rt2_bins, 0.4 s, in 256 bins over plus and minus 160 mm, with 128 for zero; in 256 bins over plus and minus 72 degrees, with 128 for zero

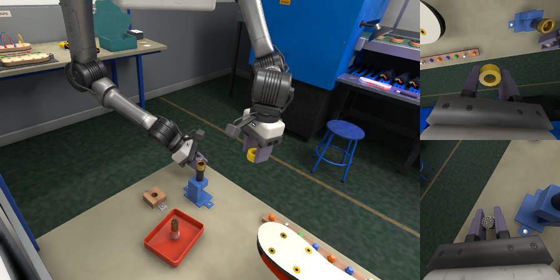R 284 30 876, 44 62 -65, 82 -57 0, 19. L 486 72 1063, 0 0 -100, -100 1 0, 38. Base. Camera 858 -296 1430, -71 43 -56, 47 88 8

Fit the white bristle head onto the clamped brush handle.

0 136 124 178 128 128 128 216 128 128 128 128 128 128 167 128 128 128
